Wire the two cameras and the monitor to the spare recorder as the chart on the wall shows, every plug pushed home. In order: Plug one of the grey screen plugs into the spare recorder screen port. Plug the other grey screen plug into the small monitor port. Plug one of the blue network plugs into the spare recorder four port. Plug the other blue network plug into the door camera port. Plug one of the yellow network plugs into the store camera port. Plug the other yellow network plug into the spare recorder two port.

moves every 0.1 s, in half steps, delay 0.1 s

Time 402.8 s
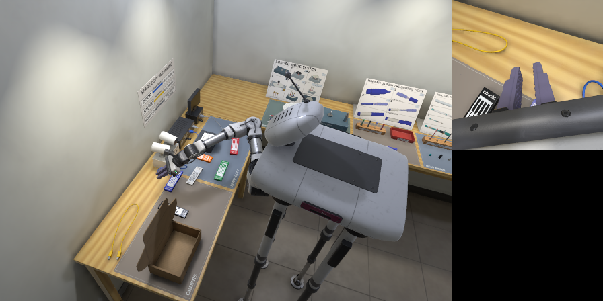C544 R421789483425560472464498593017e544740540

R450500374498444501500
R452502373498444501496
R452504373500444500500
R452508373499444498500
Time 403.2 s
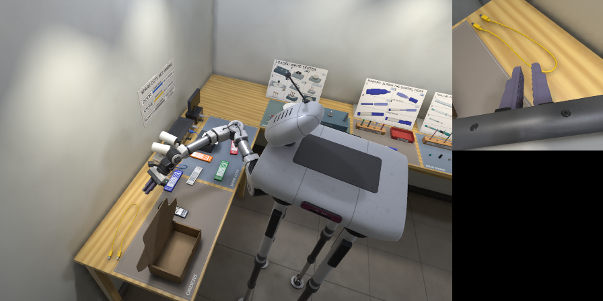C544 R411789456443559444429499571013e521748536

R452512373497444499500
R454518377498446501500
R457532382500448500500
R459546390500452500503
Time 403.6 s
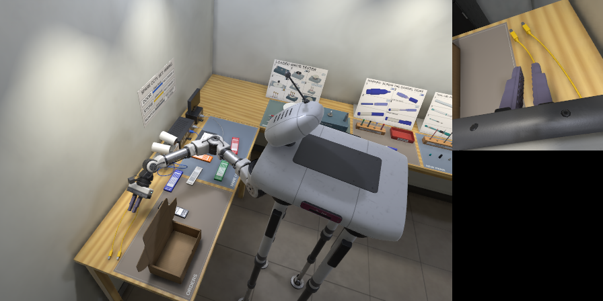C544 R400791429471559425407500536013e494762520

R467558411498462501500
R475562433498474501500
R485554458501486502495
R495540475
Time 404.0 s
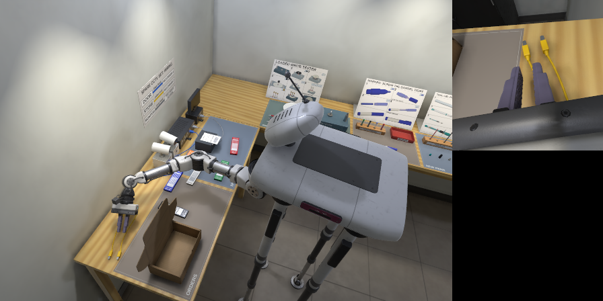C544 R393803410495558419400501507016e476770498

R498522489
R499506498500500500500
hold
hold
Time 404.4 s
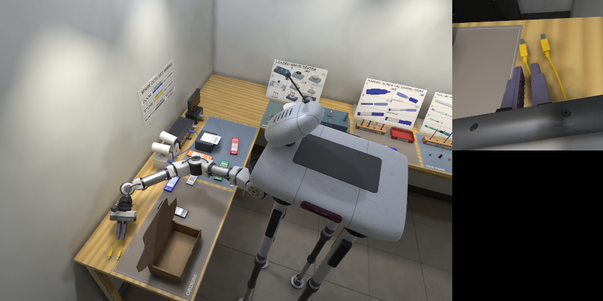C544 R392809406496559419400500504011e474773495

R500500500
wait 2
R498506464500500484500
R496512433498500469500
R495518424499500466500
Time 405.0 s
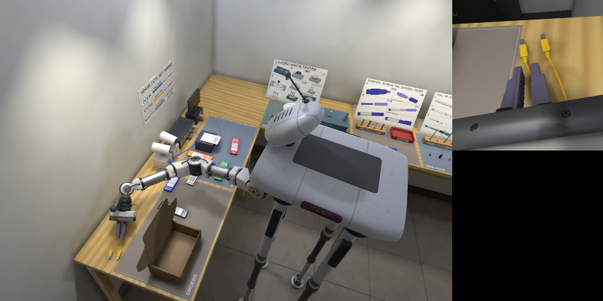C544 R392809404499559419400504505011e473772492

R495520443500500472500
R498520469
R501520490
R506514499499502503500
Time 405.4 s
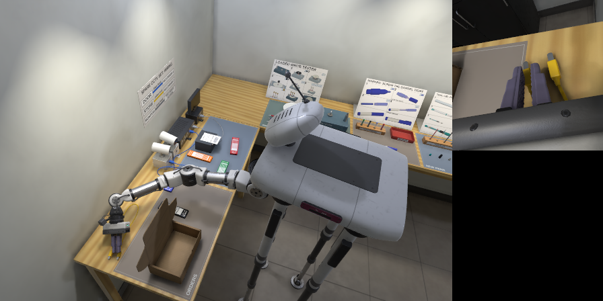C544 R391812392511557419403524504011e466773476

R513504499500500512500
R519504501502500536500
R522504501504500555500
R526506501503500540500
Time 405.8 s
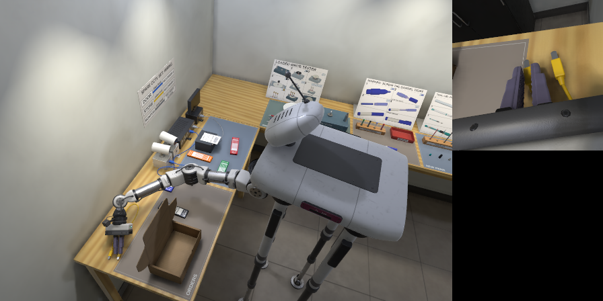C544 R393814391503558419401512505011e469774483

R525508499501498513506
R515508498
R506508499
hold
